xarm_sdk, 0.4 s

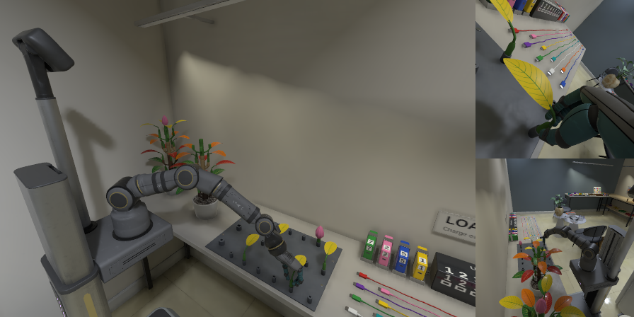R 309 -574 55, 0 0 -100, 1 -100 0, 14, tips 13 26 105, 20 53 106, 5 52 106. Base. Camera -262 -802 715, 74 59 -34, 62 -78 -2
arm.set_servo_cartesian([308.9, -574.4, 54.8, 180.0, 0.0, 0.5])
arm.set_gripper_position(145)
arm.move_thumb(13.1, 26.0, 104.9)
arm.move_index(19.6, 52.6, 105.8)
arm.move_middle(5.1, 52.0, 105.5)
base.move(0.0, 0.0, 0.0)

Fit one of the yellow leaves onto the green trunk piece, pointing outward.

arm.set_servo_cartesian([308.6, -573.9, 49.6, 179.9, 0.0, 0.5])
arm.set_gripper_position(0)
arm.move_thumb(13.1, 31.9, 104.5)
arm.move_index(19.7, 42.9, 105.4)
arm.move_middle(5.2, 46.2, 105.3)
base.move(0.0, -0.1, 0.0)
